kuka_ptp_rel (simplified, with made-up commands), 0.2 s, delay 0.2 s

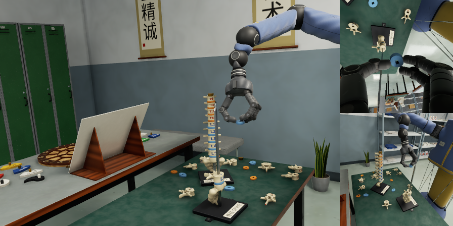R joints 115 33 -108 122 -49 25 2, 579 44 331, -18 41 -89, -98 -12 14, 22, tips 0 -24 159, 15 24 160, -15 17 159. Torso joints 644. Base. Camera 56 1116 596, 62 -77 -18, -79 -61 -7

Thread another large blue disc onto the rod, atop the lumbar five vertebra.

PTP_REL {A1 2.71, A2 -1.78, A3 2.17, A4 -1.17, A5 -1.11, A6 0.48, A7 8.17}
GRIP(7.3)
SET_torso({t1 1.4})
